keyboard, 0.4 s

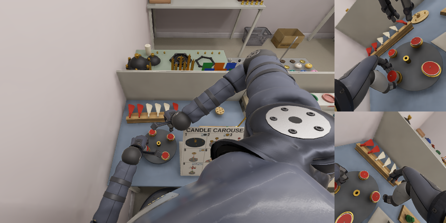R 10 657 367, -1 100 -2, -26 2 97, 44, tips 15 17 124, 24 76 126, 6 76 125, -10 40 66, -22 39 60. L -119 739 270, 1 100 -1, 0 -1 -100, 31, tips 15 -23 124, 24 -69 125, 6 -69 125, -10 -42 56, -22 -41 51. Base. Head -35 55. Camera 1575, 0 82 57, 100 0 0

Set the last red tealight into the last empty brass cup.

L> f8 x15 thumb 1 -1 0
